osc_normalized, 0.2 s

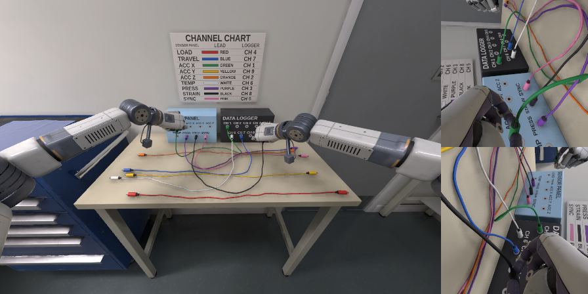R 716 -195 82, 71 -22 -67, 29 96 -1, 3, tips 18 33 106, 18 58 108, 6 45 63, -10 43 56, -22 42 51. L 748 200 123, 73 16 -67, -22 98 0, 3, tips 18 -34 106, 18 -58 108, 6 -45 64, -10 -43 56, -22 -42 52. Base. Head 0 34. Camera 138 0 432, 83 0 -55, 0 -100 0

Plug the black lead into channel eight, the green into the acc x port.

[0.167, 0.120, -0.039, -0.001, 0.003, 0.216, 1.00, 0.000, 0.000, 0.000, 0.000, 0.000, 0.000, 0.000, 0.000, 0.000, 0.000, 0.000, 0.000, 0.000, 0.000, 0.000, 0.055, -0.179, -0.036, 0.005, 0.001, -0.174, 1.00, 0.000, 0.000, 0.000, 0.000, 0.000, 0.000, 0.000, 0.000, 0.000, 0.000, 0.000, 0.000, 0.000, 0.000, 0.000, 0.000, 0.000, 0.000, 0.000, 0.000]
